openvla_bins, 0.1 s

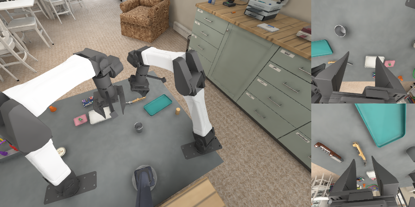R -72 -65 764, -30 66 69, 30 75 -59, 46. L -185 48 570, -2 61 79, -96 22 -20, 75. Camera 638, 0 -61 -79

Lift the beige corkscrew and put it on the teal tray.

126 129 133 129 121 123 156 128 128 128 128 128 128 255
